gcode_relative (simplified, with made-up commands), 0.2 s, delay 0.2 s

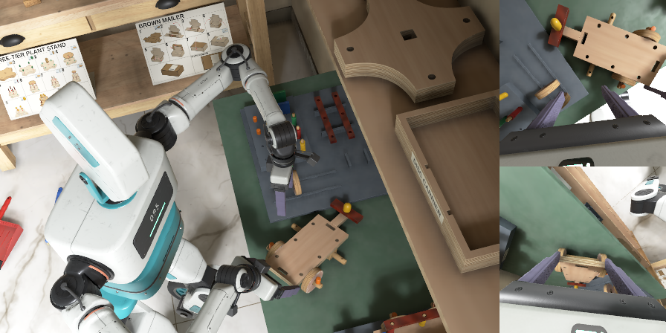R 425 31 81, 22 48 -85, -91 42 0, 110. L 385 258 113, -2 -11 -99, 9 -99 11, 92. Base. Camera 735 -601 1587, -27 52 -81, 95 30 -12

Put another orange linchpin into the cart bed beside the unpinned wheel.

T1 G91 G1 X-1.6 Y-2.4 Z-6.9 A3.8 B-1.5 C-0.1 S99.7
T2 G91 G1 X1.7 Y25.6 Z1.9 A2.1 B-0.2 C8.0 S92.3
